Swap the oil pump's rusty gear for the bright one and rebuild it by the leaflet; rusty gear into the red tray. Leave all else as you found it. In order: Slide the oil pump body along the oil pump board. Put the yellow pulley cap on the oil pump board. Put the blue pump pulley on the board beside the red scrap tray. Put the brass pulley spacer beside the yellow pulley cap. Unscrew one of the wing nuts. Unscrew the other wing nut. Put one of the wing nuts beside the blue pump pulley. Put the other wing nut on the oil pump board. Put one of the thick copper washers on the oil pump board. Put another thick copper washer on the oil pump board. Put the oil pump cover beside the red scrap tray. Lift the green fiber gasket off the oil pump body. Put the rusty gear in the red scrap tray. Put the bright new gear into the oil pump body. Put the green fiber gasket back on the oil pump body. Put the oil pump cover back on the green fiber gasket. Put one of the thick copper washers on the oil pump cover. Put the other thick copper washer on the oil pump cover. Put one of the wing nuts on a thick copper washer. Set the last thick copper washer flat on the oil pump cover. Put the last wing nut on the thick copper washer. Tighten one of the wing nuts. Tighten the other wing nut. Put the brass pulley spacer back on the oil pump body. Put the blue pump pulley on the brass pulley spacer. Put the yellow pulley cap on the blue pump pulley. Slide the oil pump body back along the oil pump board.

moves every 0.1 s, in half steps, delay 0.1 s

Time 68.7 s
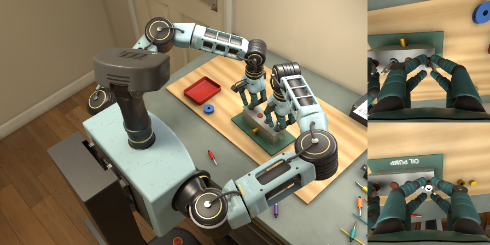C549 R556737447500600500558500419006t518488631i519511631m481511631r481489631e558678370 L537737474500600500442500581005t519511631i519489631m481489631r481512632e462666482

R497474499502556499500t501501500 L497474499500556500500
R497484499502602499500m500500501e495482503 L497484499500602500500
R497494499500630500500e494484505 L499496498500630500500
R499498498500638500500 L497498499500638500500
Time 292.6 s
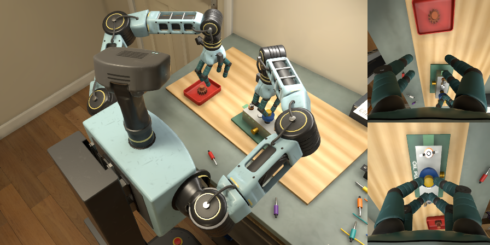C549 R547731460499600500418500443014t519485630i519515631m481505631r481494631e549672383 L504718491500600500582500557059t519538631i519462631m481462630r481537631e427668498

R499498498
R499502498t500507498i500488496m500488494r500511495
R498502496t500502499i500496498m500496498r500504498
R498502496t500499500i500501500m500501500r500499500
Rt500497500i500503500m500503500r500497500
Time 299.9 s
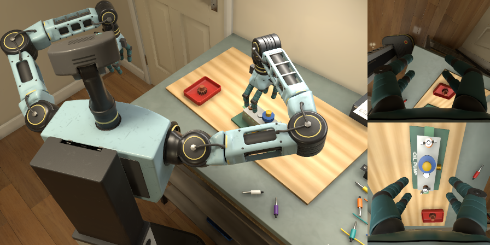C549 R543723462499600501422500438075t518454631i519546631m481546631r481454631e557681388 L416718517500600500538500592059t519538631i519462631m481462630r481537631e347668482

hold
hold
hold
R497498499
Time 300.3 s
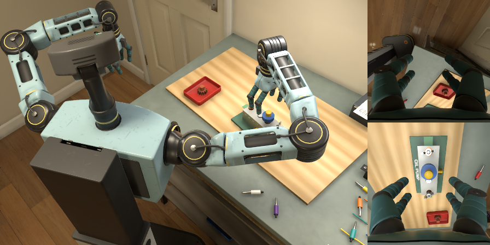C549 R546723460500600500418500443076t518454631i519546631m481546631r481454631e557683385 L416718517500600500538500592059t519538631i519462631m481462630r481537631e348668482

hold
hold
hold
R497498499
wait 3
R499512498
R499530498
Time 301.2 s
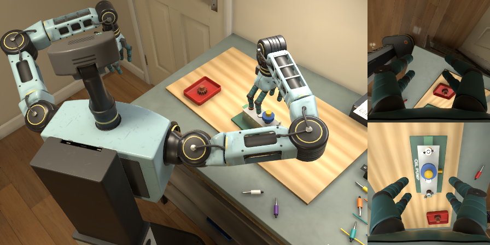C549 R546723460500600500418500443076t518454631i519546631m481546631r481454631e557683386 L416718517500600500538500592059t519538631i519462631m481462630r481537631e348668482

R499550498
R499564498
R498574496
R498578496
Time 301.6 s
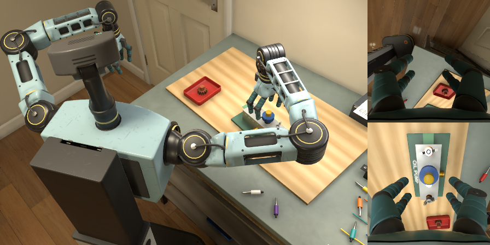C549 R546733460500600500418500443076t518454631i519546631m481546631r481454631e558685385 L415718517500600500538500592059t519538631i519462631m481462630r481537631e348668482

R498576496500500500500
R498570496
R498556496
R498542496
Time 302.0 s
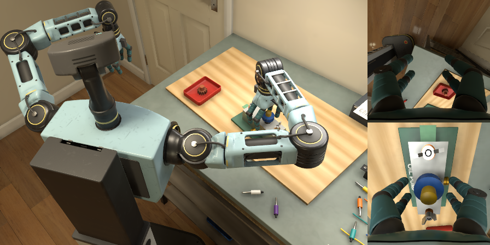C549 R546745460500600499418500443076t518454631i519546631m481546631r481454631e558687385 L416718517500600500538500592059t519538631i519462631m481462630r481537631e347668482

R499524498
hold
hold
Rt500506500i500494500m500495500r500506500
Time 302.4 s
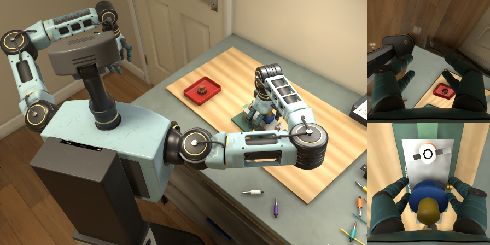C549 R546749460500600500418500443076t518454631i519546631m481546631r481454631e558688385 L416718517500600500538500592059t519538631i519462631m481462630r481537631e347668482

Rt500512500i500488500m500489500r500512500
Rt500512500i500488500m500488500r500512500
Rt500512500i500488500m500488500r500512500
Rt500499500i500495500m500495500r500505500
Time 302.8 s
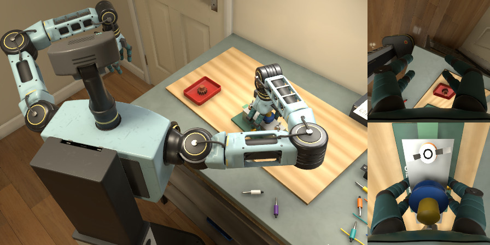C549 R546749460500600500418500443055t518465631i519536631m481536631r481464631e558688385 L416718517500600500538500592059t519538631i519462631m481462630r481537631e347668482

Rt500506499i500490499m500490499r500509499
Rt500520495i500471492m500471492r500529492
Rt500532490i500455481m500455481r500545481
R499496498t500534488i500452477m500452477r500549477
R497490499i500452477
R497482499m500452477
R500474500e498486501
